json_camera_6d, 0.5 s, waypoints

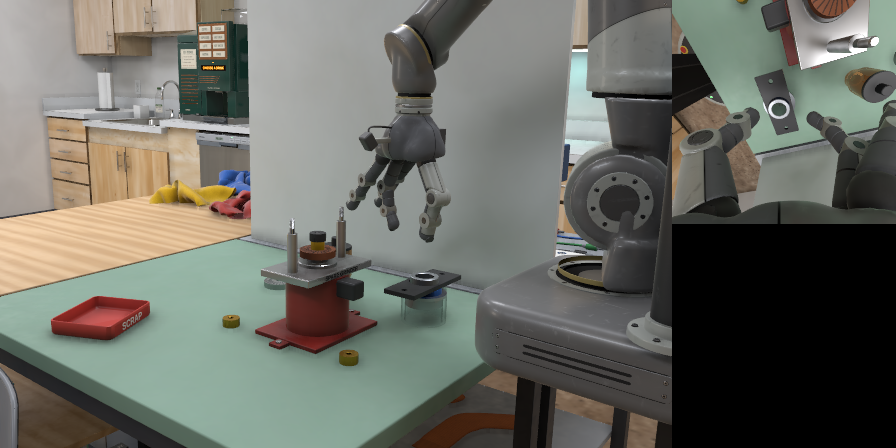R 121 -3 1130, -2 98 22, -53 -19 82, 65, tips 0 -46 176, 30 125 157, 0 42 178, -30 124 157. Camera 415, 1 -98 -22
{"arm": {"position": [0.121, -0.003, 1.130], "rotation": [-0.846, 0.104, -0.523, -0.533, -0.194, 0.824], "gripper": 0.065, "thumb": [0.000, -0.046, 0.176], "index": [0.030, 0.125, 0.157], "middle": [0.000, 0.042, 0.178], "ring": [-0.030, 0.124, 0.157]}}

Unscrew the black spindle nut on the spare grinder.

{"arm": {"position": [0.011, -0.059, 1.087], "rotation": [-1.000, -0.009, -0.011, -0.008, -0.217, 0.976], "gripper": 0.037, "thumb": [0.000, -0.033, 0.176], "index": [0.030, 0.124, 0.157], "middle": [0.000, 0.029, 0.178], "ring": [-0.030, 0.124, 0.157]}}
